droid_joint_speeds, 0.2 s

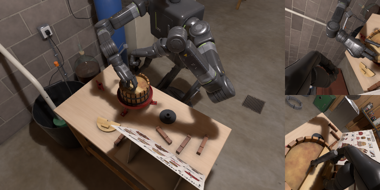R joints 78 7 -72 84 90 -71 -38, 426 137 195, 10 3 -99, -31 95 0, 54, tips 15 12 125, 24 82 125, 7 81 125, -10 41 66, -21 39 59. L joints 66 61 -19 118 92 -85 -30, 442 261 403, 50 4 -87, -31 94 -13, 0, tips 15 -43 123, 24 -50 125, 6 -51 125, -10 -41 60, -21 -40 54. Torso joints 266. Base. Camera 730 750 949, -34 -53 -78, -82 57 -3

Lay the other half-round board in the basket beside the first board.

[0.25, -0.04, 0.18, 0.01, 0.15, -0.22, 0.14, 0.44, 0.000, 0.000, 0.000, 0.001, -0.005, 0.000, 0.000, 0.000, 0.000, 0.000, 0.000, 0.000, 0.000, 0.000, 0.000, 0.00, 0.00, 0.00, 0.00, 0.00, 0.00, 0.00, 1.00, 0.000, 0.000, 0.000, 0.000, 0.000, 0.000, 0.000, 0.000, 0.000, 0.000, 0.000, 0.000, 0.000, 0.000, 0.000, 0.000, 0.000, 0.000, 0.00]
